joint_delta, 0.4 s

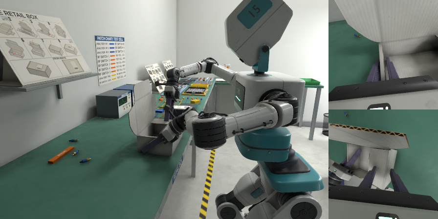R joints 116 49 -113 104 -58 59 -126, 469 -122 85, 8 48 -87, -13 -86 -49, 52. L joints 87 39 -99 123 -150 73 -92, 547 95 23, 76 -13 -63, -15 -99 1, 23. Torso joints 226. Base. Camera 351 1033 461, 11 -96 -26, -99 -12 -1

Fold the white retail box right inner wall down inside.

R542328454429472592595501 L486499490494465494512500 B500500500
